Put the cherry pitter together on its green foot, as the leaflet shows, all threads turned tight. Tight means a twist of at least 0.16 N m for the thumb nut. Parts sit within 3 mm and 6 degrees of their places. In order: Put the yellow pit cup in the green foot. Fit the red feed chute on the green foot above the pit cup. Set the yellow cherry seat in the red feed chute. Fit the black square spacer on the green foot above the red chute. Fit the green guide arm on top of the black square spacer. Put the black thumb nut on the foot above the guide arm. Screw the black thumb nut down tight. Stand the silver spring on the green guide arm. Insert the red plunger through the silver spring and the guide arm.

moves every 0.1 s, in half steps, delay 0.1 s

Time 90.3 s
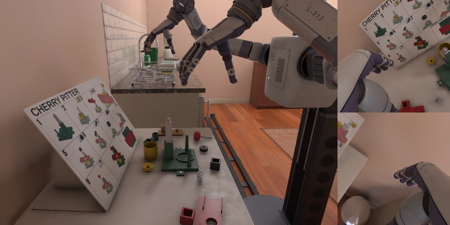C519 R490512498500600500400500500096t515488623i521606624m504606625r487607622l472604602e550500564 L525521378500600500600500500096t515512623i521394624m504394625r487393622l472396602e603523340

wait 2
Ri501500500r500489501l500498501
Ri502500500m501500500r500458494l502476507
Rm502500500r502436467l506446496
Rm502500500r503448447l507438468
Ri501500500r502476454l504461454
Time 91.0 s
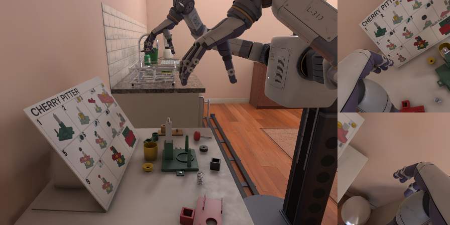C519 R490512498500600500400500500096t515488623i523605624m505606625r488565615l474579609e550500564 L525521378500600500600500500096t515512623i521394624m504394625r487393622l472396602e603523340

Rr501496475l502487462
Rr500500493l500501483
Rt500501500i500499500m500499500r500500496l501500495
R499510487500496500500t500512501i500485501m500488500l501500498 L499500490
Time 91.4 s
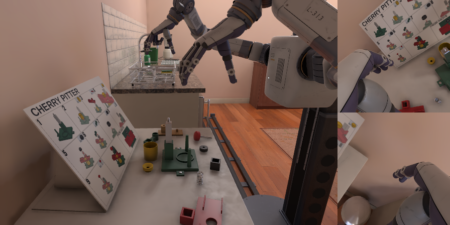C519 R490512498500600500400500500096t515488623i524605624m506606625r490540568l478539562e550500564 L525521378500600500600500500096t515512623i521394624m504394625r487393622l472396602e603523340

R498524470499492502500i500485501r500500499 L500500474
R497542446499486504500t500514501i500488500m500488500l500500499 L501500462
R497558424498482506500t500505500m500495500 L501500462
R495568413498478506500t500504500m500495500 L499500476
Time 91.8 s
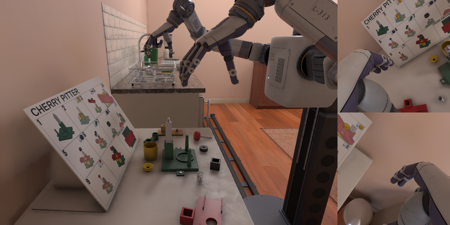C519 R489517492499600500400499495077t515500624i524591625m506595625r490540566l479539560e549503561 L525521374500600500600500500096t515512623i521394624m504394625r487393622l472396602e605522339

R493572409496476507500t500506500i500497500m500498500 L499500490
R493572412496476507500t500514500i500494500m500494499r500500497l500500498e485538461
R494574410496476507500t500501500i500501500m500499500r500501500l501500500e487536461 L500500500
R494572410497476508500t500496500
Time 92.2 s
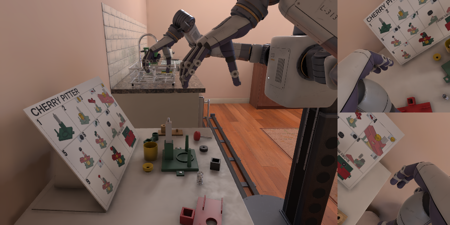C519 R488531474495600497403494478065t515508624i523587625m506590625r490540566l478539559e545511553 L525521371500600500600500500096t515512623i521394624m504394625r487393622l472396602e607522338

R495574409497476508500i500504500r500500501l500500501
R494572410497476508500
R494572410497476505500t500499500
R494572410497478505500
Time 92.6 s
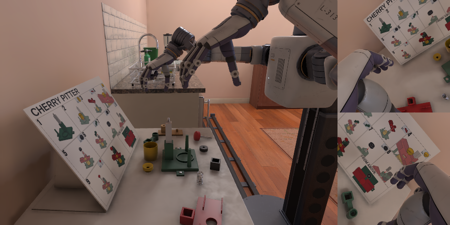C519 R486546455490599494408489462070t515505624i523589625m506589625r490540566l479539560e543520543 L525521370500600500600500500096t515512623i521394624m504394625r487393622l472396602e607522338

R495574409497476508500e500540438
R495574409497476508500e504538438
R494574410496476507500e506524437
R493572412496478507500e507514431
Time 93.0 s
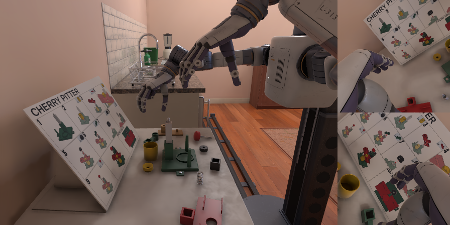C519 R485561436488599491416485447070t515504624i523589625m506589625r490540566l478539560e543528530 L525521370500600500600500500096t515512623i521394624m504394625r487393622l472396602e607522338

R492566418497478508500e513520432
R496558430497482508500e514526438
R496546452497488505500
R498528475
